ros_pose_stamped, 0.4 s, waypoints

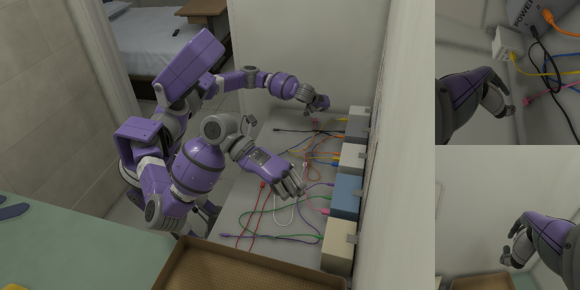R 607 -368 447, 46 -6 -89, 78 -45 43, 10, tips 17 29 107, 18 65 108, 7 43 74, -10 41 66. L 519 507 85, -32 50 -80, -88 -47 7, 15, tips 16 -25 124, 16 -66 124, 6 -44 74, -10 -40 65. Base. Camera 724 -865 1015, -39 68 -62, 91 38 -15
right_pose: {position: {x: 0.6065, y: -0.3677, z: 0.4475}, orientation: {x: 0.832, y: 0.502, z: 0.186, w: 0.146}}
right_gripper: {position: 0.0101}
right_thumb: {thumb_x: 0.0175, thumb_y: 0.0289, thumb_z: 0.1067}
right_index: {index_x: 0.0175, index_y: 0.0649, index_z: 0.1076}
right_middle: {middle_x: 0.0066, middle_y: 0.0433, middle_z: 0.0744}
right_ring: {ring_x: -0.0103, ring_y: 0.0406, ring_z: 0.0657}
left_pose: {position: {x: 0.5190, y: 0.5069, z: 0.0848}, orientation: {x: -0.808, y: 0.499, z: 0.282, w: 0.134}}
left_gripper: {position: 0.0151}
left_thumb: {thumb_x: 0.0155, thumb_y: -0.0250, thumb_z: 0.1237}
left_index: {index_x: 0.0156, index_y: -0.0663, index_z: 0.1243}
left_middle: {middle_x: 0.0064, middle_y: -0.0439, middle_z: 0.0741}
left_ring: {ring_x: -0.0098, ring_y: -0.0403, ring_z: 0.0654}
base: {forward: 0.0000, left: 0.0000, turn_left: 0.000}

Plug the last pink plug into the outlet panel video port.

right_pose: {position: {x: 0.6068, y: -0.3676, z: 0.4476}, orientation: {x: 0.832, y: 0.502, z: 0.186, w: 0.147}}
right_gripper: {position: 0.0103}
right_thumb: {thumb_x: 0.0174, thumb_y: 0.0281, thumb_z: 0.1063}
right_index: {index_x: 0.0174, index_y: 0.0655, index_z: 0.1081}
right_middle: {middle_x: 0.0066, middle_y: 0.0433, middle_z: 0.0746}
right_ring: {ring_x: -0.0103, ring_y: 0.0407, ring_z: 0.0649}
left_pose: {position: {x: 0.5081, y: 0.5163, z: 0.0457}, orientation: {x: -0.715, y: 0.557, z: 0.313, w: 0.285}}
left_gripper: {position: 0.0189}
left_thumb: {thumb_x: 0.0150, thumb_y: -0.0230, thumb_z: 0.1240}
left_index: {index_x: 0.0151, index_y: -0.0708, index_z: 0.1248}
left_middle: {middle_x: 0.0063, middle_y: -0.0441, middle_z: 0.0742}
left_ring: {ring_x: -0.0098, ring_y: -0.0403, ring_z: 0.0663}
